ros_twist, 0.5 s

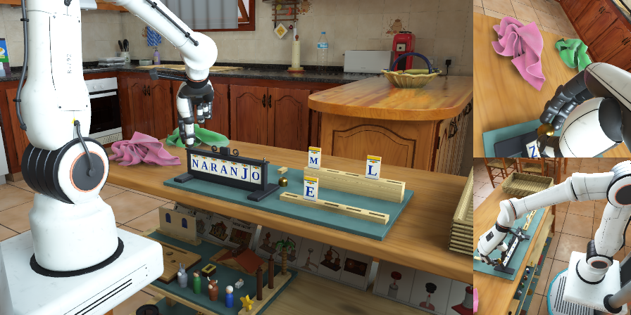R 545 123 134, 1 0 -100, 69 72 0, 16, tips 22 45 176, 34 82 178, 9 83 177, -14 61 80, -31 60 72. Camera -351 -650 425, 79 54 -29, 56 -83 -1

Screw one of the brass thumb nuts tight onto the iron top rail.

twist: {linear: {x: 0.001, y: 0.000, z: -0.007}, angular: {x: 0.02, y: -0.01, z: -0.14}}
gripper: {position: 0.001}
thumb: {thumb_x: 0.000, thumb_y: 0.000, thumb_z: 0.000}
index: {index_x: 0.000, index_y: 0.000, index_z: 0.000}
middle: {middle_x: 0.000, middle_y: 0.000, middle_z: 0.000}
ring: {ring_x: 0.000, ring_y: 0.000, ring_z: 0.000}
little: {little_x: 0.000, little_y: 0.000, little_z: 0.000}
